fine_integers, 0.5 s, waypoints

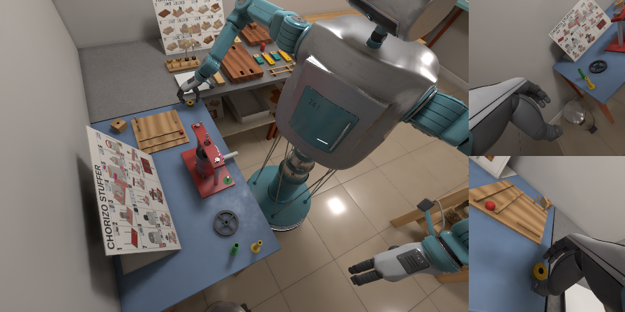R 248 -591 38, 0 0 -100, 81 -59 0, 52, tips 15 14 125, 21 80 126, 4 81 126. L 450 332 301, 0 0 -100, -91 42 0, 52, tips 15 -13 124, 21 -80 125, 4 -80 125. Base. Camera 754 120 840, -45 -33 -83, -70 71 10
24782,-59081,3776,-28020,-14176,8,5169,1489,1370,12464,2116,8017,12557,408,8062,12554,44968,33192,30113,16941,-26454,-26,5229,1517,-1313,12408,2109,-8040,12518,385,-8046,12520,0,0,0

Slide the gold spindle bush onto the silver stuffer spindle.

24802,-59057,2704,-28013,-14192,6,5164,1497,1351,12464,2113,8069,12558,480,8052,12554,44956,33218,30118,16942,-26455,-19,5207,1535,-1320,12410,2108,-8095,12516,389,-8116,12513,1,-11,1
